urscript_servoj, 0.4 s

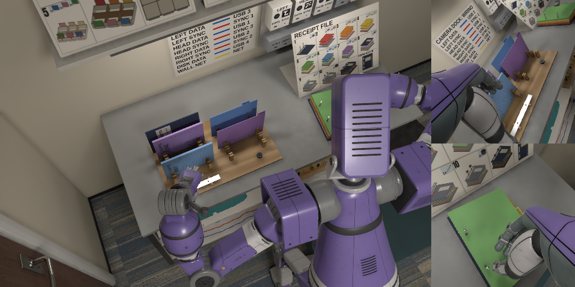R joints 112 63 -92 117 -110 83 -57, 475 -230 116, -6 46 -89, 42 -79 -44, 14, tips 15 33 125, 24 61 125, 6 61 125, -10 40 66. L joints 4 56 83 126 107 -115 -14, 240 420 301, 0 0 -100, -86 51 0, 96, tips 15 12 123, 21 -106 124, 4 -106 125, -13 -107 122. Torso joints 403. Base. Camera -190 443 1432, 45 -11 -89, -30 -95 -4
servoj([1.9534, 1.0968, -1.6070, 2.0346, -1.9155, 1.4443, -1.0028]) # right
rq_move(219) # right
set_thumb([0.015, 0.033, 0.125]) # right
set_index([0.024, 0.061, 0.125]) # right
set_middle([0.006, 0.061, 0.125]) # right
set_ring([-0.010, 0.040, 0.066]) # right
servoj([0.0683, 0.9789, 1.4548, 2.1971, 1.8668, -2.0051, -0.2449]) # left
rq_move(0) # left
set_thumb([0.015, 0.012, 0.123]) # left
set_index([0.021, -0.106, 0.124]) # left
set_middle([0.004, -0.106, 0.125]) # left
set_ring([-0.013, -0.107, 0.122]) # left
set_torso([0.403])
set_base([0.000, 0.000, 0.0000])

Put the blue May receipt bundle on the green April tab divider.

servoj([1.9896, 0.8961, -1.6216, 2.0905, -1.9983, 1.4995, -1.0117]) # right
rq_move(218) # right
set_middle([0.006, 0.062, 0.125]) # right
set_ring([-0.010, 0.040, 0.065]) # right
servoj([0.0688, 0.9789, 1.4559, 2.1982, 1.8684, -2.0050, -0.2433]) # left
set_base([0.000, 0.000, 0.0001])
